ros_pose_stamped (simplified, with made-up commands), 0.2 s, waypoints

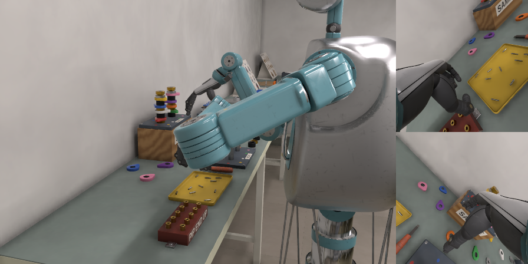R 502 -286 208, 0 0 -100, 99 11 0, 96, tips 15 -12 123, 21 106 124, 4 106 125. L 411 83 114, -2 -10 -99, -98 19 0, 25, tips 17 -18 107, 17 -72 108, 6 -44 74. Base. Camera 30 1143 517, 32 -92 -25, -94 -33 0
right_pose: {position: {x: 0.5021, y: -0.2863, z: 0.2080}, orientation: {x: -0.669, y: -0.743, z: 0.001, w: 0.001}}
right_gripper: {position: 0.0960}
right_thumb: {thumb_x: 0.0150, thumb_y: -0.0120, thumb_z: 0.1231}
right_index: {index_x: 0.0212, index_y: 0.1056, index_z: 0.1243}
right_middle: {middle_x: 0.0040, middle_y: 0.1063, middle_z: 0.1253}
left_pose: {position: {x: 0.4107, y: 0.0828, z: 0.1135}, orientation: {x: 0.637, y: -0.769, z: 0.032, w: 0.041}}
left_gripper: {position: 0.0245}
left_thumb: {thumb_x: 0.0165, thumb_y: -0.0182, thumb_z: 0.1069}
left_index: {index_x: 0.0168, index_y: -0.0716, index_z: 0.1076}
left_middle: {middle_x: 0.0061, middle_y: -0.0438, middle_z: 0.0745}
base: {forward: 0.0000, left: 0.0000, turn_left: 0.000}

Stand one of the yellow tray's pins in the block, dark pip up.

right_pose: {position: {x: 0.5245, y: -0.3275, z: 0.2150}, orientation: {x: -0.656, y: -0.755, z: 0.001, w: 0.001}}
left_pose: {position: {x: 0.4158, y: 0.0737, z: 0.1046}, orientation: {x: 0.616, y: -0.785, z: 0.043, w: 0.055}}
left_gripper: {position: 0.0102}
left_thumb: {thumb_x: 0.0175, thumb_y: -0.0292, thumb_z: 0.1059}
left_index: {index_x: 0.0178, index_y: -0.0606, index_z: 0.1076}
left_middle: {middle_x: 0.0061, middle_y: -0.0438, middle_z: 0.0744}
base: {forward: -0.0002, left: 0.0000, turn_left: 0.000}
